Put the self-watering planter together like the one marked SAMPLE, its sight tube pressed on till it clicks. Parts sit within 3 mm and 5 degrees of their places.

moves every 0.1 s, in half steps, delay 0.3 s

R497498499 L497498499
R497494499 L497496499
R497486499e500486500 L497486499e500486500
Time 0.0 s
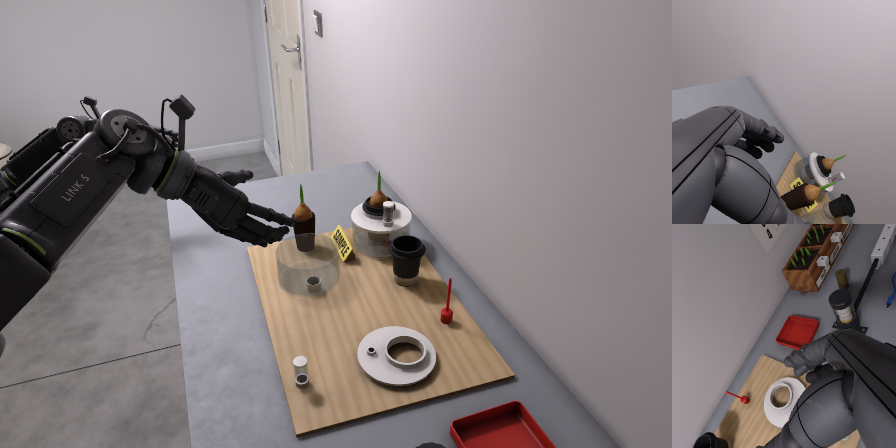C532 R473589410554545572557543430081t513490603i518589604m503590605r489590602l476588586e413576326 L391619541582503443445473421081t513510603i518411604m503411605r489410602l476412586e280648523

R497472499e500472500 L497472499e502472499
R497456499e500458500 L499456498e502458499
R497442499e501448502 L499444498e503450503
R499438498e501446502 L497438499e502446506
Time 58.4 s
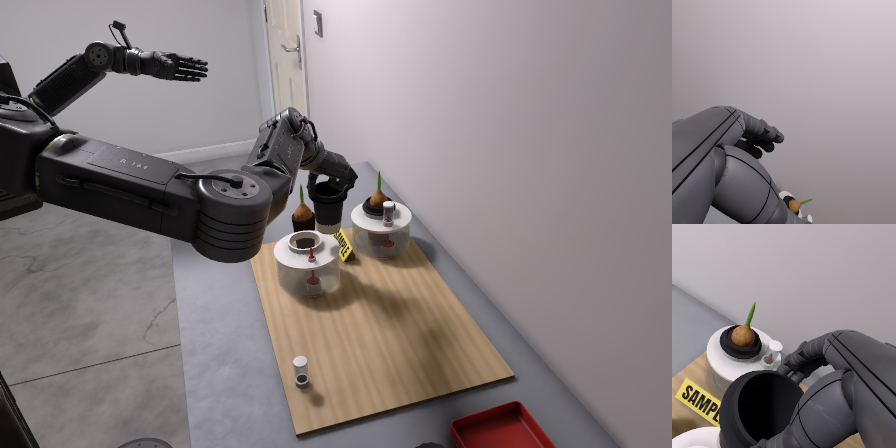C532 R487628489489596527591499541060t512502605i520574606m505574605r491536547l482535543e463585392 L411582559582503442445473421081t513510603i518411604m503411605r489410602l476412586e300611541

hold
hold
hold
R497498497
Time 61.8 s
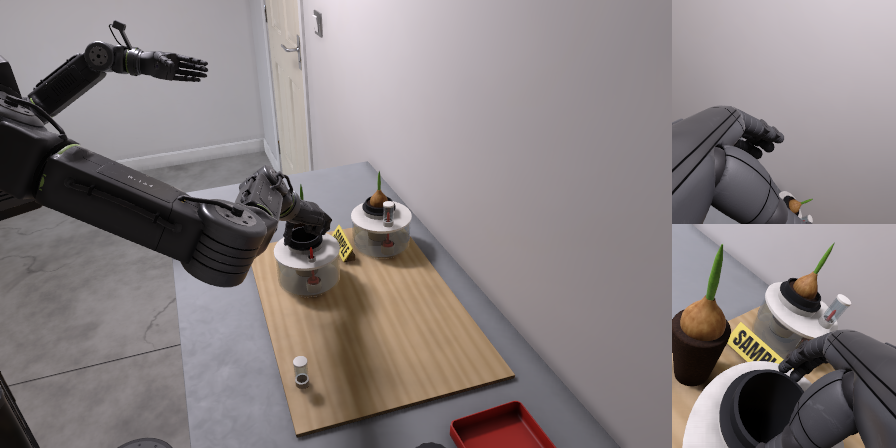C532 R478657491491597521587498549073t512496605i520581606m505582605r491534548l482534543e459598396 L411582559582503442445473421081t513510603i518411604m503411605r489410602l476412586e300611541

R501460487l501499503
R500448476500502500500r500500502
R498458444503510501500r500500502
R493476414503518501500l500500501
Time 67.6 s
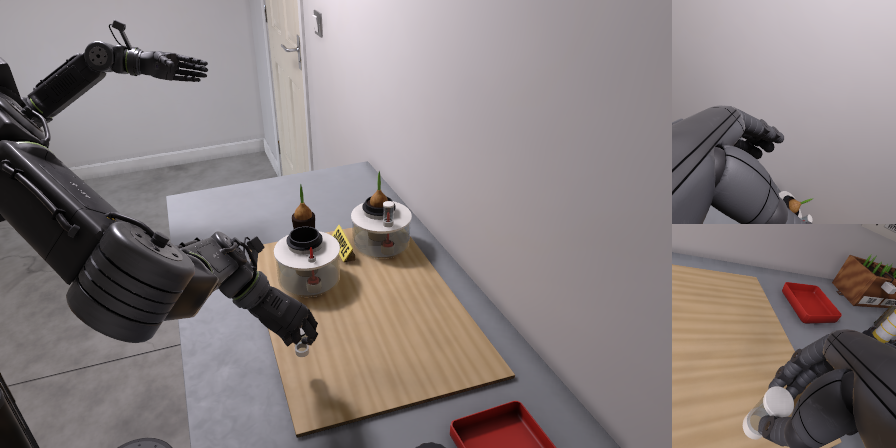C532 R479659420513596525589500454018t513524604i520554605m505553605r492535549l482534544e447580354 L411582559582503442445473421081t513510603i518411604m503411605r489410602l476412586e301611541

R506452615502462499500
R506456615500462500500
R506458615500462500500
R506462615502462499500
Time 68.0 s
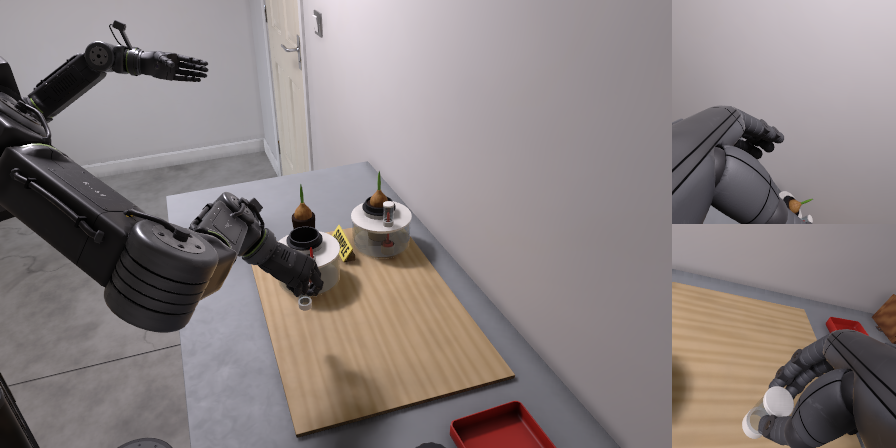C532 R480648443506596527597500477018t513524605i520554605m506554605r492536547l482535543e453585365 L411582559582503442445473421081t513510603i518411604m503411605r489410602l476412586e301611541

R506468609502464499500e527512571
R503478597502466499500
R503492571502474499500
R501502543502482499500
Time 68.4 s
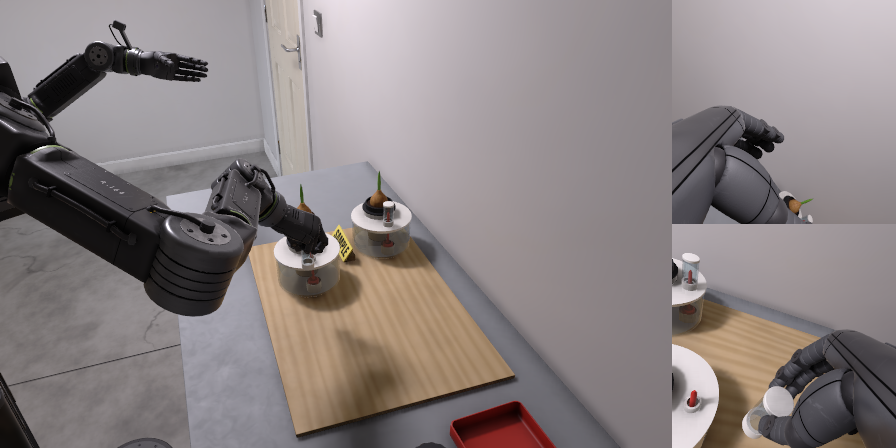C532 R481642463500596528600500500018t513524605i520554605m506554605r492536547l482535543e458589377 L411582559582503442445473421081t513510603i518411604m503411605r489410602l476412586e301611541

R499506518
R498504505
hold
hold
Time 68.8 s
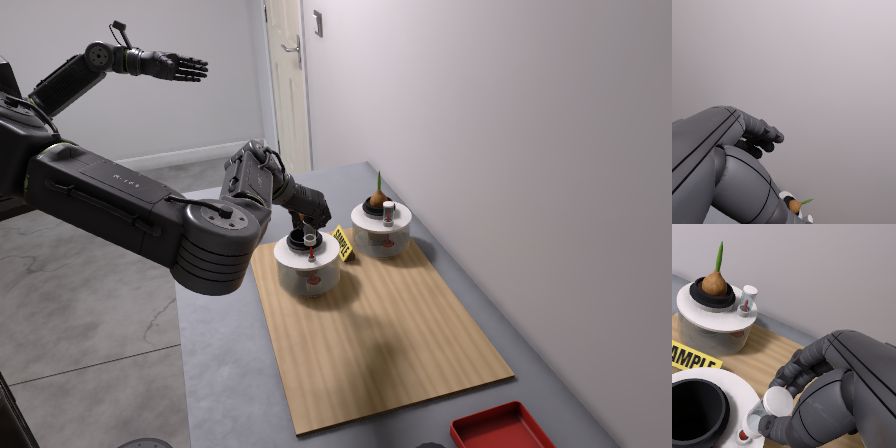C532 R482640475496596527599500515018t513524605i520554605m506554605r492536547l482535543e459590383 L411582559582503442445473421081t513510603i518411604m503411605r489410602l476412586e300611541

hold
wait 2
R500500496
hold
hold
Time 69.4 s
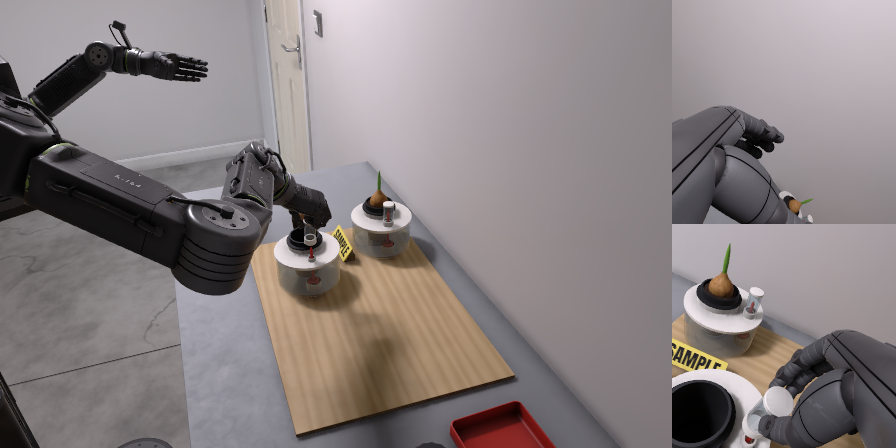C532 R482641476495596528599500516018t513524605i520554605m506554605r492536547l482535543e459591384 L411582559582503442445473421081t513510603i518411604m503411605r489410602l476412586e300611541

hold
R497504499493500499500
R496510500486500497500
R496522502488500497500
R498530501492500497500
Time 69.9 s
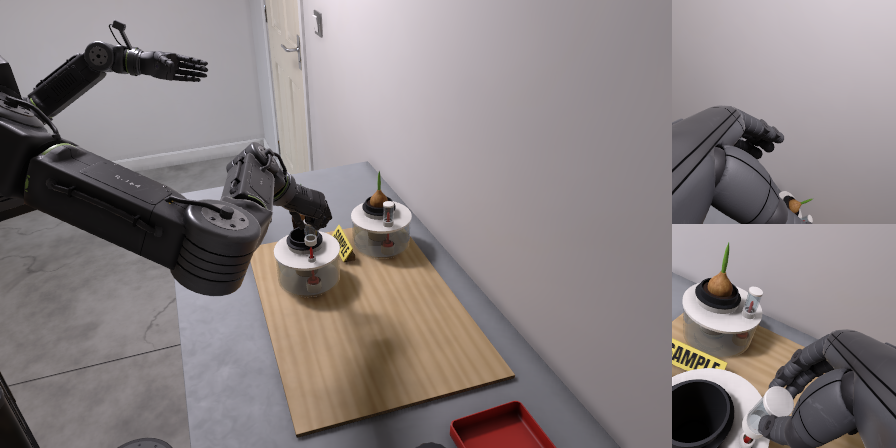C532 R482641476496596528599500516018t513524605i520554605m506554605r492536547l482535543e459591384 L411582559582503442445473421081t513510603i518411604m503411605r489410602l476412586e300611541

R497536499
R498536496
R497528497
R499520498
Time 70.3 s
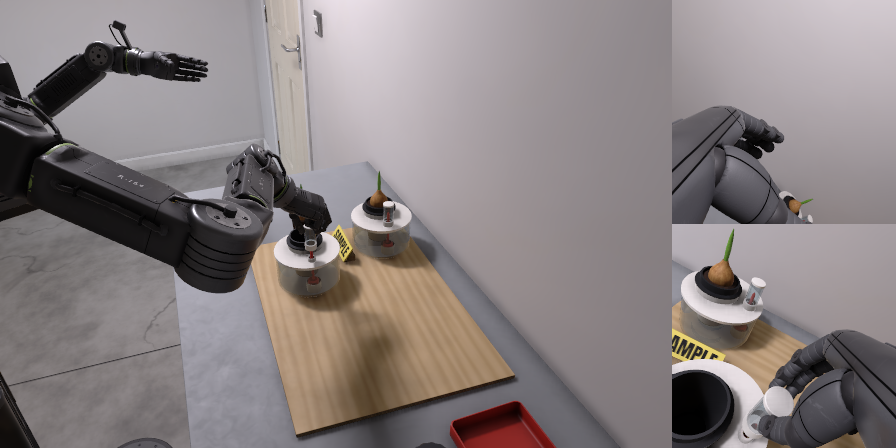C532 R482645476497598521599500516018t513524605i520554605m506554605r492536547l482535543e459593387 L411582559582503442445473421081t513510603i518411604m503411605r489410602l476412586e300611541

R499516498
R499514498
R497512499
R497512499
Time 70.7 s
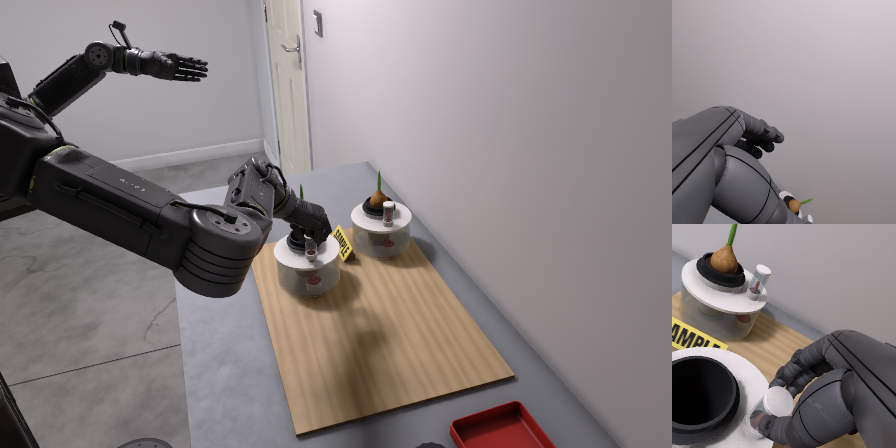C532 R482650476497598521599499516018t513524605i520554605m506554605r492536547l482535543e458595387 L411582559582503442445473421081t513510603i518411604m503411605r489410602l476412586e300611541

R498514496
R499514498
R499514498
R499512498
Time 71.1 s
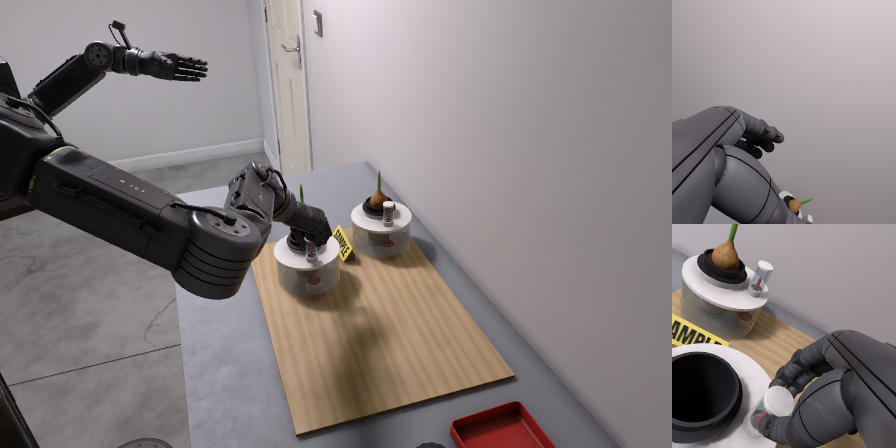C532 R482652476498598521599499516017t513524605i520554605m506554605r492536547l482535543e458596388 L411582559582503442445473421081t513510603i518411604m503411605r489410602l476412586e300611541

R499506498
R499500498
R499496498
R499492498
R499492498
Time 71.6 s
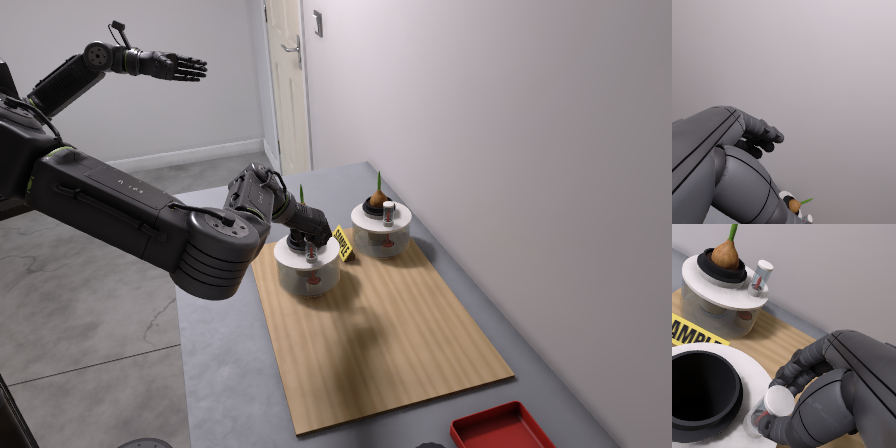C532 R482652476498598521599499516017t513524605i520554605m506554605r492536547l482535543e458596388 L411582559582503442445473421081t513510603i518411604m503411605r489410602l476412586e301611541

hold
hold
hold
hold
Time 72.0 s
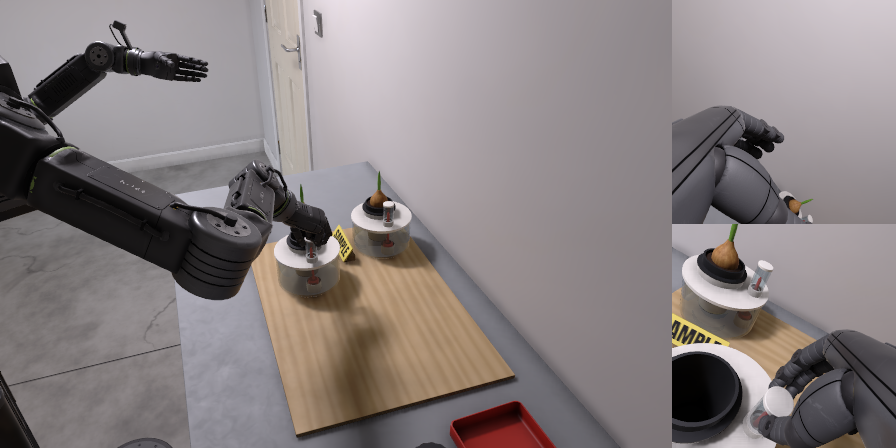C532 R482651476497598521599499516018t513524605i520554605m506554605r492536547l482535543e458596387 L411582559582503442445473421081t513510603i518411604m503411605r489410602l476412586e301611541

Rt501516495i499493498m499490496
Rt500506499i500497500m500497499
Rt500499500i500501500m500501500
Rt500499500i500501500
Rt500499500i500502500m500502500
Rt500498500i500502500m500502500
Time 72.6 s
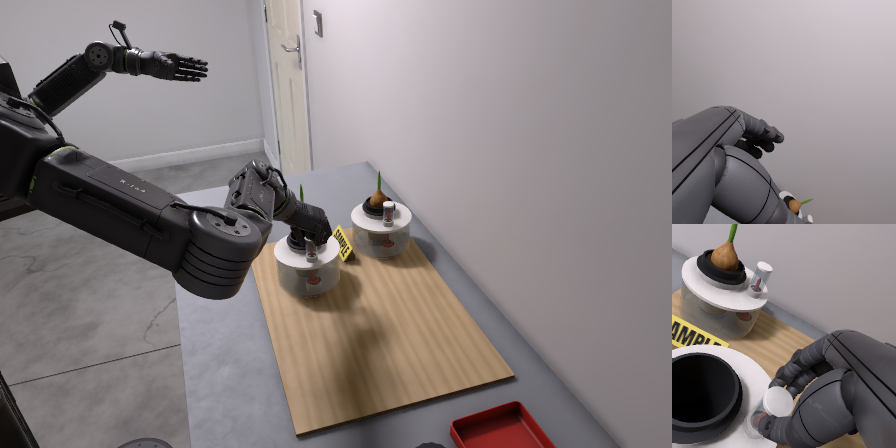C532 R482651476497598521599499516019t513523605i520555606m505554606r492536547l482535543e458595387 L411582559582503442445473421081t513510603i518411604m503411605r489410602l476412586e300611541

Rt500495500i500506500m500506500r500500501l500500501
Rt500495500m500507500r500499504l500500502
Rm500505500r500499503l500499503
Rr500499506l501498504
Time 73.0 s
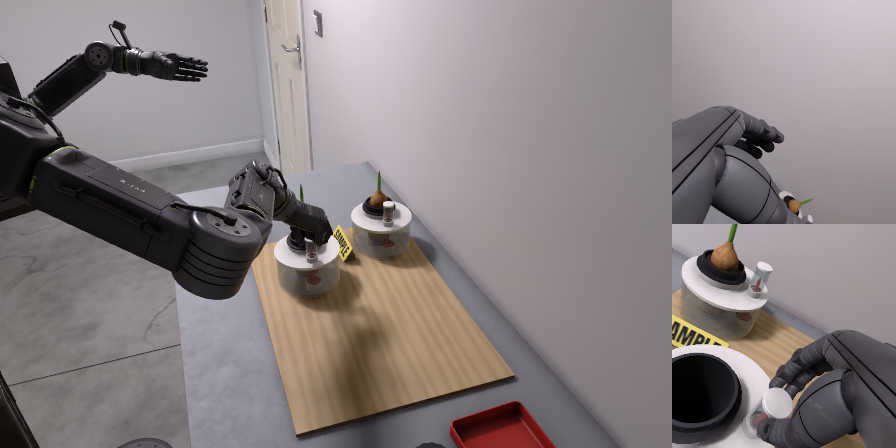C532 R482651476497598521599499516024t513521605i520557606m505557606r492536547l482535543e458595387 L411582559582503442445473421081t513510603i518411604m503411605r489410602l476412586e300611541

Rr500499504l500499502
Rr500499504l500500501
Rr500500502l500500501
hold
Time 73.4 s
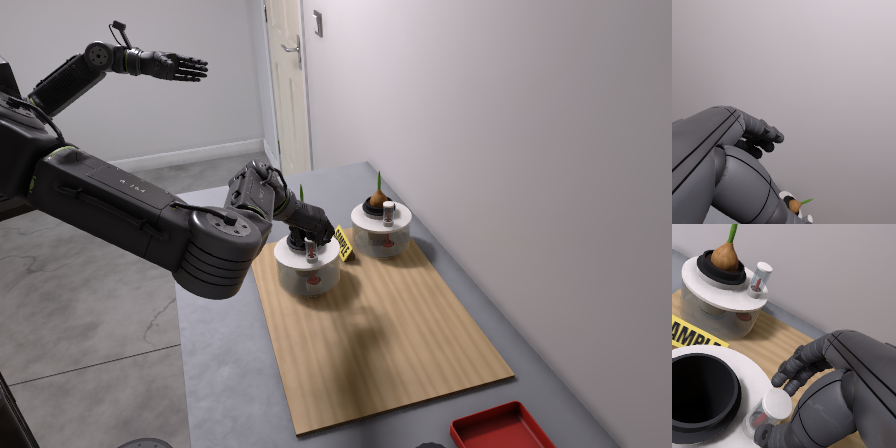C532 R482651476497598521599499516033t513516605i520562606m505562606r492534551l482534546e458595387 L411582559582503442445473421081t513510603i518411604m503411605r489410602l476412586e300611541

hold
R498490496t500496500i500505500m500504500l500500501
R499480494t500490500i500510500m500510500l500500501
R499462492t500487500i500513500m500513500l501499502e508478492
R498450494500498500500
